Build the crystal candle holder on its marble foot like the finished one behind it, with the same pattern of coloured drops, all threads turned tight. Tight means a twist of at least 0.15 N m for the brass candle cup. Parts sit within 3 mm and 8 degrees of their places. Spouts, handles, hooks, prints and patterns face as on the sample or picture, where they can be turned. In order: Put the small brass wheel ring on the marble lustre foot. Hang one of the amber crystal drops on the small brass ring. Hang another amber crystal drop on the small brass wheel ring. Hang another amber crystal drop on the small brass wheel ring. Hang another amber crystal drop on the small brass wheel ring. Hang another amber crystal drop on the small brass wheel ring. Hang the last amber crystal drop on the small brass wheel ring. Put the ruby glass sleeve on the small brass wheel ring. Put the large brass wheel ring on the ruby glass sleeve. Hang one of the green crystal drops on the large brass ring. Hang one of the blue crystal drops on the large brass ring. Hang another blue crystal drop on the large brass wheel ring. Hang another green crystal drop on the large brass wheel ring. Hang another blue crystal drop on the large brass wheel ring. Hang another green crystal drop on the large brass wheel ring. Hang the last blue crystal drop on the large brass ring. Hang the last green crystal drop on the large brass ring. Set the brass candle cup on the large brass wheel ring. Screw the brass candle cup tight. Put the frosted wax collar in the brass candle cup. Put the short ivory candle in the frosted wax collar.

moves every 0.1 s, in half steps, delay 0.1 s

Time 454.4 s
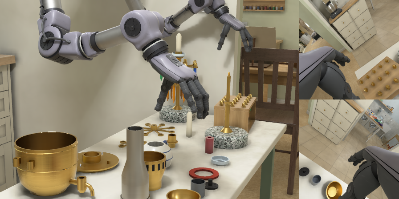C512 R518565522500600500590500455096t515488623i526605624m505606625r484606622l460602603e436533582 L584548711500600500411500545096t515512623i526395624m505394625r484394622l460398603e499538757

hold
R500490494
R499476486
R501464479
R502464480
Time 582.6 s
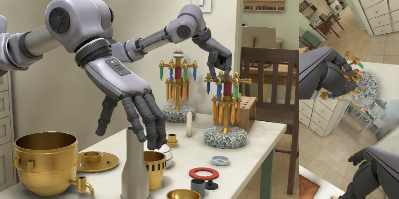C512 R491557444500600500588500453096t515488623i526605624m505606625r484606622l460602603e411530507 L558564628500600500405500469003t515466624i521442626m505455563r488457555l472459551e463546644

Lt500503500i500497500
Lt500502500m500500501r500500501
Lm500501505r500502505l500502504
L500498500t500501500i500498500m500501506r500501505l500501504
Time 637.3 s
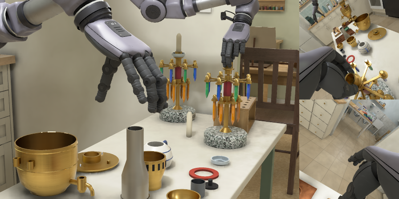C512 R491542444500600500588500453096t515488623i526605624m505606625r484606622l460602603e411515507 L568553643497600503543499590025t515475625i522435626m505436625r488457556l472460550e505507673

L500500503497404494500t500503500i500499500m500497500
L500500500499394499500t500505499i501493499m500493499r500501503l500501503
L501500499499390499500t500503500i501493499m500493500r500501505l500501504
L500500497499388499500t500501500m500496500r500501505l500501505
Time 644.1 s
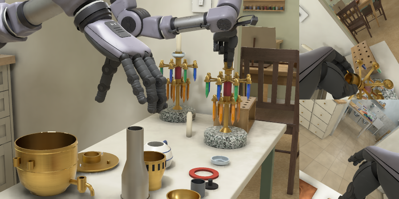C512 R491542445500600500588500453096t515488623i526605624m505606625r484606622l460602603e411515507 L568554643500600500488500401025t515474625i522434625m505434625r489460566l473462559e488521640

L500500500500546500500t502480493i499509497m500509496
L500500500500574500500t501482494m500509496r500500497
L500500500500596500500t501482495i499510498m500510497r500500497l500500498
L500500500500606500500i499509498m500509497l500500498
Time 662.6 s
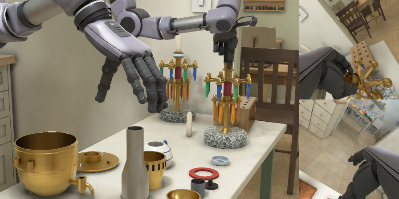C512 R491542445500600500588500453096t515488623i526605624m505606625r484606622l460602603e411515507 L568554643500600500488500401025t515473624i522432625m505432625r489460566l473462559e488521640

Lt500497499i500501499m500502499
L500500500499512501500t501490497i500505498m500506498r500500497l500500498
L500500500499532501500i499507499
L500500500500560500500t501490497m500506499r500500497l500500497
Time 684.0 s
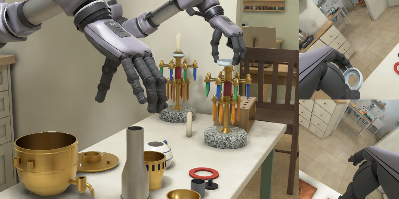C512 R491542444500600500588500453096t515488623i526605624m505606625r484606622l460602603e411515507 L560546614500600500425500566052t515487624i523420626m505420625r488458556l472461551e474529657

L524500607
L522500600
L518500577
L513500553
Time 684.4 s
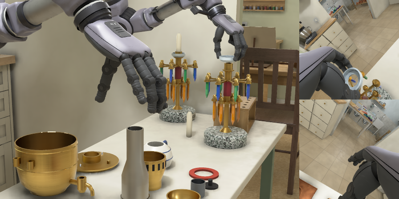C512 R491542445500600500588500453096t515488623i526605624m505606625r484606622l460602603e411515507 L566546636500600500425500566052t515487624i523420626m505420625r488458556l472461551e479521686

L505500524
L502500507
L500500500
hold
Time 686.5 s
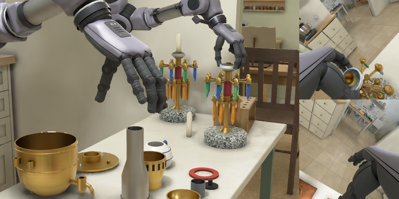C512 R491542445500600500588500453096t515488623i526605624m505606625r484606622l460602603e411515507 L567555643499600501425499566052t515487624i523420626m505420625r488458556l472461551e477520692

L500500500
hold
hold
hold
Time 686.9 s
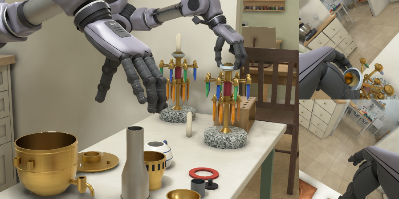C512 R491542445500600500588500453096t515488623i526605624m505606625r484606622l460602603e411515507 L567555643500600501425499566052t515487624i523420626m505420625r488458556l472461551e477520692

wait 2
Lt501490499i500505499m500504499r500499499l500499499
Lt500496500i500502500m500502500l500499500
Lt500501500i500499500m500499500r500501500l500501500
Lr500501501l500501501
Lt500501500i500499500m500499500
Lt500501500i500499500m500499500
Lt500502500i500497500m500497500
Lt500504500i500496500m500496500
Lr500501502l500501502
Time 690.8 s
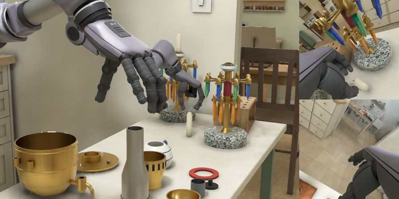C512 R491542445500600500588500453096t515488623i526605624m505606625r484606622l460602603e411515507 L537597659500600499403499477035t515478625i523428625m505428625r489460566l473462560e438530681

L500540500t500494500i500505500m500505500
L500530500
L499516501t500495500i500505500m500505500
Lt500495500i500505500m500505500
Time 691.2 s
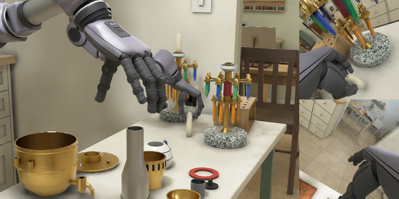C512 R490542444500600500588500453096t515488623i526605624m505606625r484606622l460602603e411515507 L537605659500600499403500477026t515473625i522433625m505432625r489460566l473462560e439531678

Lt500496500i500505500m500505500
Lt500496500i500505500m500505500
Lt500495500i500505500m500505500
Lt500500499i500500499m500505500
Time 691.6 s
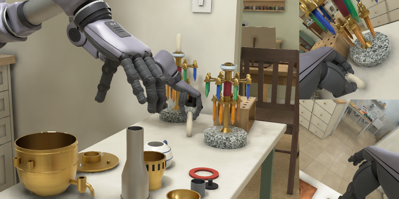C512 R491542445500600500588500453096t515488623i526605624m505606625r484606622l460602603e411515507 L537605660500600499403500477016t515469625i522437626m505438625r489460566l473462560e439531678

Lm500505500
Lt500495498i500503499m500501499
Lt501489498i499506500m500501499r500500498l500500498
Lr500500497
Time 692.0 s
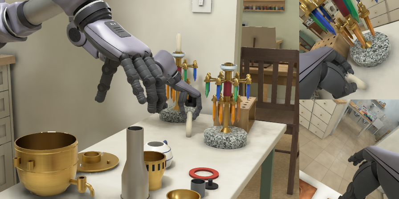C512 R491542445500600500588500453096t515488623i526605624m505606625r484606622l460602603e411515507 L537605660500600499403500477015t515469624i522438625m505441625r489460566l473462560e439531678

L500498500m500503498l500500497
L500484500t501491498i499506498m500504498r500500497
L500462500r500500497l500500498
L503432503i499507498l500500498
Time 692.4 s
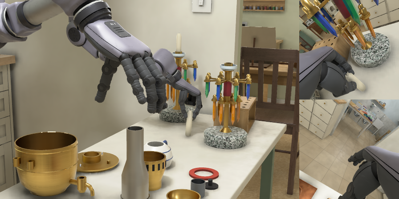C512 R490542444500600500588500453096t515488623i526605624m505606625r484606622l460602603e411515507 L537602659500600499403500477013t515468625i522438626m505440625r489460563l473462557e439531679

L503408506501500501500r500500497l500500498
L506392508t501489497l500500498
L508388512i499507497m500504498r500499497l500499498
L508386518t501487496i499508497m500505498l500499498
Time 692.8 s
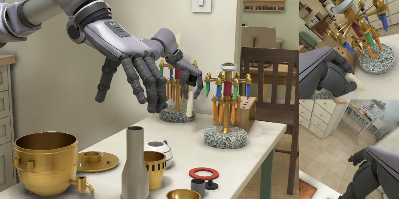C512 R490542444500600500588500453096t515488623i526605624m505606625r484606622l460602603e411515507 L538579661500600499403500477013t515468625i522439626m505440625r489460559l473462554e439527688

L509390522r500499498l500499498
L512390522r500499498l500499498
L516392521500498500500
L523396513
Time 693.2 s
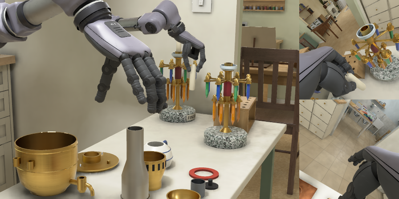C512 R490542444500600500588500453096t515488623i526605624m505606625r484606622l460602603e411515507 L540559665500600500403500477013t514468624i522439625m505441625r488458556l472461552e445522701

L531406502
L540418483
L547432470
L556452451t503488497r500499500l500499499
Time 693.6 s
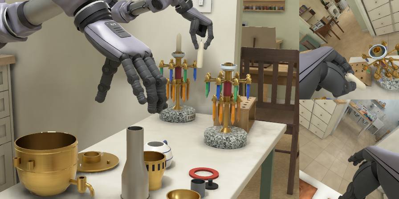C512 R491542445500600500588500453096t515488623i526605624m505606625r484606622l460602603e411515507 L547540664500600500403500476013t514468624i522439625m505440625r488458556l472461551e460513710

L564464440
L569472425
L567480425
L554488439
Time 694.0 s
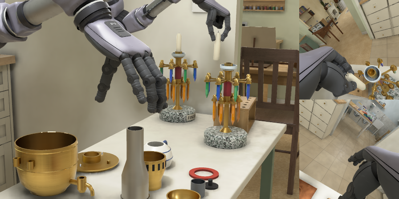C512 R491542445500600500588500453096t515488623i526605624m505606625r484606622l460602603e411515507 L561532651499600499403499476013t515468625i522439625m505441625r488457556l472460550e473525682

L535492459
L516496480
L505500494
hold
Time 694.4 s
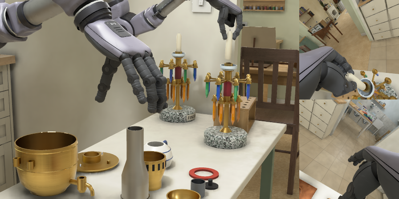C512 R491542444500600500588500453096t515488623i526605624m505606625r484606622l460602603e411515507 L567531643499600500403499476013t515468625i522439625m505441625r488457556l472460550e480526664

L500500500t501488497m500503499
L500500500
L501504501499500499500
L502508504497500497500
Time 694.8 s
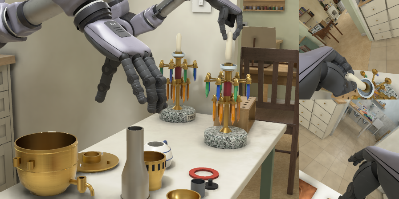C512 R491542444500600500588500453096t515488623i526605624m505606625r484606622l460602603e411515507 L567531643500600500403500476013t515468625i522439625m505441625r488457556l472460550e480526663

L502512504
L500512503497500497500
L500512500
L500512500
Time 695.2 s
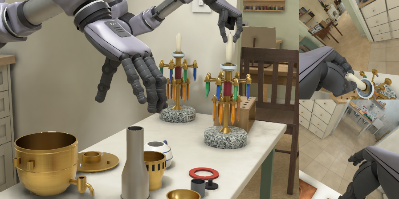C512 R491542444500600500588500453096t515488623i526605624m505606625r484606622l460602603e411515507 L568533643501600497403501476013t515468625i522439625m505441625r488457556l472460550e478527666

L500512500
L499512501
L499512501
L500498500
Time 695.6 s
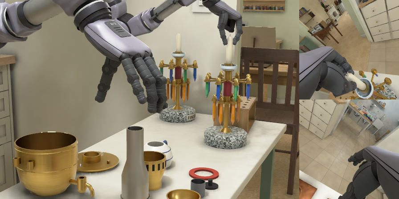C512 R491542445500600500588500453096t515488623i526605624m505606625r484606622l460602603e411515507 L568535644502600497403501477013t515468625i522439625m505441625r488457556l472460550e477527667

hold
hold
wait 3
L500502500t501485495i499510496m500505498l500500501
L500508500t502477491i499515495m500509496
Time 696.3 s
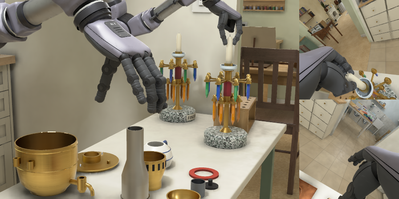C512 R490542445500600500588500453096t515488623i526605624m505606625r484606622l460602603e411515507 L568535643502600497403501476013t515468625i522439625m505441625r488457556l472460550e477527667

L500512500t503472489i499517494m500511495
L499516501499500501500t504472489m500512495
L497518500i499518493
L497518500
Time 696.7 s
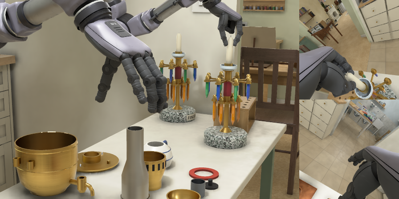C512 R491542445500600500588500453096t515488623i526605624m505606625r484606622l460602603e411514507 L568536644502600497403501476011t514467624i522439625m505441625r488457556l472460551e477527667

L497516500
hold
L497510500
hold
Lt505470487i498519492m500512494l500500499
L497514500t505468486i498520492m500513494
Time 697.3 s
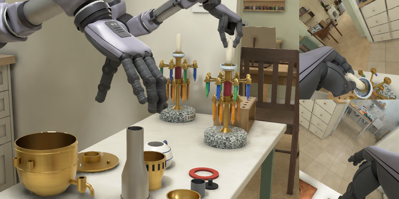C512 R491542445500600500588500453096t515488623i526605624m505606625r484606622l460602603e411515507 L568537644502600497403501476011t514467624i522439625m505441625r488457556l472460551e476527667

L497520500
L497524500i498520491
L497524500
L497520500
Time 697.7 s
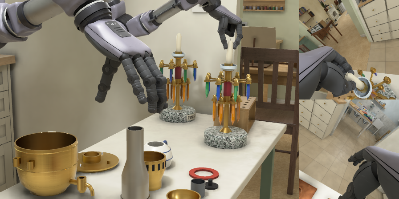C512 R491542445500600500588500453096t515488623i526605624m505606625r484606622l460602603e411515507 L568539644502600497403501476011t514467624i522439625m505441625r488457556l472460550e475528667

hold
hold
L493514499t503483494i499510496m500507497
L493514499503500503500t500501500i500501500m500501500
L493514499i500499500m500499500
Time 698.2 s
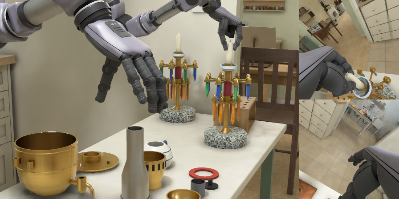C512 R491542445500600500588500453096t515488623i526605624m505606625r484606622l460602603e411515507 L568540643502600497403501476011t514467624i522439625m505442625r488457556l472460550e475528667

hold
Lt500499500i500499500m500499500
Lt500501500m500499500
Lt500505500i500496500m500495500
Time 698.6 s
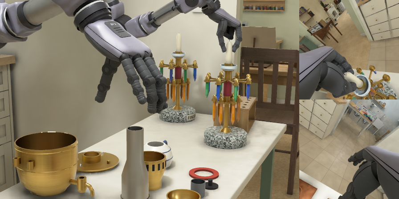C512 R491542445500600500588500453096t515488623i526605624m505606625r484606622l460602603e411515507 L567541643501600498403501476016t514469625i522437625m505440625r488457556l472460550e474528666

Lt501506500i501494500m500492500r500502505l500501504
Lt501504500i501493500r500501505l500501505
Lt501501500i500497500m500497500r500501505l500501505
Lt500501500i500499500m500499500r500501505l500501504
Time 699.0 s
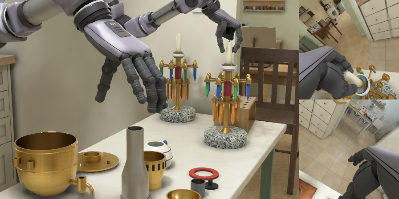C512 R491542445500600500588500453096t515488623i526605624m505606625r484606622l460602603e411515507 L567542643501600498403500476027t515474625i522431625m505433625r488459560l472461554e474528666

Li500501500r500501505l500501504
L500492500t500502500i500499500m500498500l500501503
L500476500t500504500i500498500m500496500l500501502
L499458501t500503500
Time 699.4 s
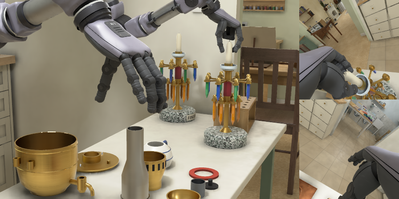C512 R490542444500600500588500453096t515488623i526605624m505606625r484606622l460602603e411515507 L567541643501600498403500476029t515475625i522431625m505431625r489460565l473462559e474528666

L496444502
L479446505501500501500t500501500i500498500m500499500
L449462510t500504500i500495500m500496500
L424484517t500508500i501492500m500493500
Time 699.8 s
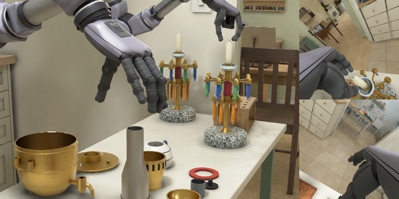C512 R491542444500600500588500453096t515488623i526605624m505606625r484606622l460602603e411515507 L565531644501600498403500476035t515478625i523428625m505428625r489460566l473462559e478527667

L409500522501500501500t500509500i501491500m500491500
L416508520503500503500
L434512515
L462508509
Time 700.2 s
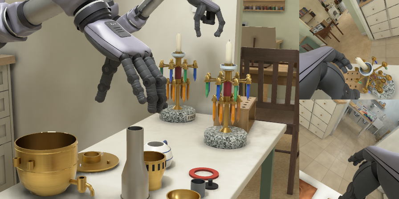C512 R490542445500600500588500453096t515488623i526605624m505606625r484606622l460602603e411514507 L548529648500600500403500476052t515487625i524419625m505419625r489460566l473462559e466530673

L483504503
hold
L500500500
hold
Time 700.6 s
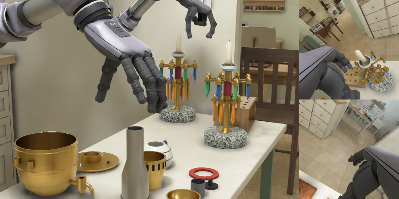C512 R491542444500600500588500453096t515488623i526605624m505606625r484606622l460602603e411515507 L543530649500600500403500476054t514488625i524418625m505418625r489460566l473462559e461530675

hold
hold
hold
hold
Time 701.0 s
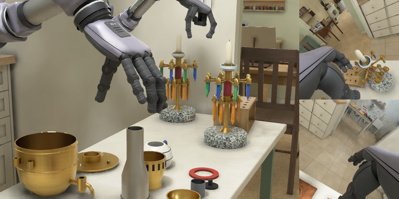C512 R491542445500600500588500453096t515488623i526605624m505606625r484606622l460602603e411515507 L543530649500600500403500476054t515488625i524418625m505418625r489460566l473462559e461530675

hold
hold
hold
hold
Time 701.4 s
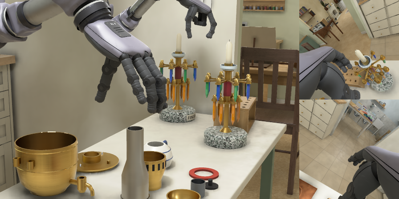C512 R491542445500600500588500453096t515488623i526605624m505606625r484606622l460602603e411515507 L543530649500600500403500476054t515488625i524418625m505418625r489460566l473462559e461530675

done
